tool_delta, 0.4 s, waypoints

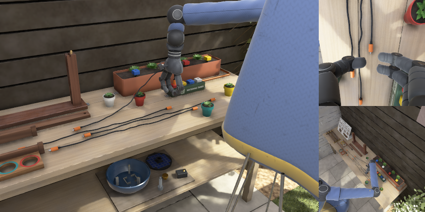R 69 607 1273, -3 100 -7, -51 4 86, 23, tips 0 -24 158, 15 22 160, -15 22 160. Base. Camera 687, 1 47 88, 100 -2 0

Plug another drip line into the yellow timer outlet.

R504498527509494494501t500500500i500500500m500500500 B500500500
